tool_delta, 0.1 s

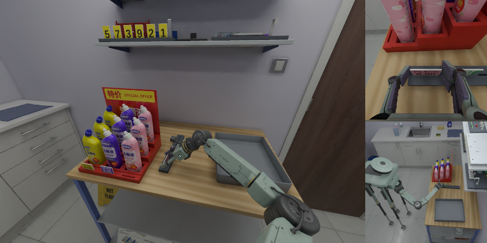R -86 508 550, -70 69 19, 26 0 96, 71. Base. Camera 556, 0 46 89, 100 0 0

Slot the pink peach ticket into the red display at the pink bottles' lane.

R500500500500500500484 B500500500
